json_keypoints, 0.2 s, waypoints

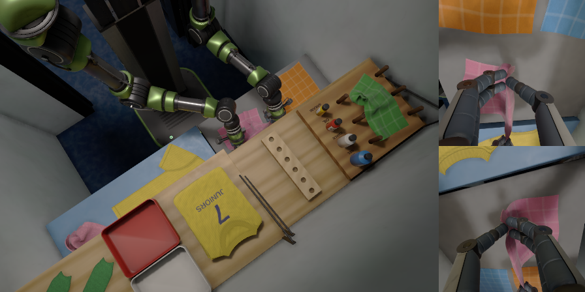R 489 93 92, 11 -1 -99, -99 12 -11, 0, tips 0 -14 143, 12 -1 145, -12 2 144. L 504 287 94, 10 -1 -99, 99 -5 10, 0, tips 0 -2 143, 12 -17 146, -12 -16 145. Base. Camera 664 -109 1376, -16 10 -98, 57 82 0
{"right": {"points": [476.2, 94.1, 211.5, 498.7, 91.5, 93.3, 479.0, 93.8, 91.1], "thumb": [0.0, -14.3, 143.0], "index": [11.5, -1.0, 144.8], "middle": [-11.5, 1.7, 143.9]}, "left": {"points": [491.9, 287.5, 212.9, 514.2, 286.3, 94.6, 494.3, 287.2, 92.5], "thumb": [0.0, -1.7, 142.7], "index": [11.5, -17.2, 146.3], "middle": [-11.5, -16.5, 145.5]}, "base": [0.0, 0.0, 0.000]}

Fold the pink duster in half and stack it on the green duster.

{"right": {"points": [488.9, 94.3, 193.1, 515.7, 91.2, 75.8, 496.1, 93.5, 72.9], "thumb": [0.0, -3.8, 138.7], "index": [11.5, -10.9, 139.8], "middle": [-11.5, -5.6, 140.4]}, "left": {"points": [505.4, 288.1, 195.1, 531.1, 286.7, 77.4, 511.3, 287.7, 74.8], "thumb": [0.0, -12.6, 136.7], "index": [11.5, -5.1, 142.2], "middle": [-11.5, -7.2, 142.6]}, "base": [-0.1, -0.2, 0.000]}
